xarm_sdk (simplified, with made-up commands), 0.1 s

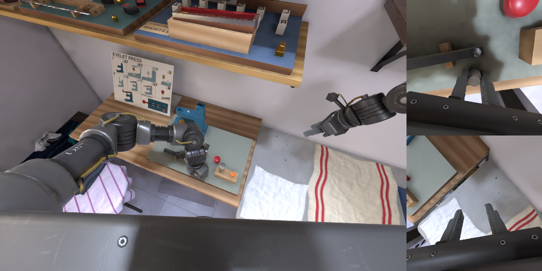R 515 -426 1055, 28 24 -93, 65 -76 0, 44. L 398 43 838, 0 0 -100, -68 -73 0, 24. Base. Head 2 57. Camera 120 2 1600, 54 2 -84, 3 -100 0
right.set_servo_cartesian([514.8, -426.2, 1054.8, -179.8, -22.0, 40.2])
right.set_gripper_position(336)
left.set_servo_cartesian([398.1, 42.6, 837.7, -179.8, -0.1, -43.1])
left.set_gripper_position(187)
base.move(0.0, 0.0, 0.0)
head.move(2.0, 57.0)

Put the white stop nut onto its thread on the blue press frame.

right.set_servo_cartesian([514.8, -426.3, 1054.8, -179.8, -22.0, 40.2])
left.set_servo_cartesian([398.1, 42.6, 842.6, -179.8, -0.8, -42.6])
left.set_gripper_position(142)
head.move(2.1, 56.9)
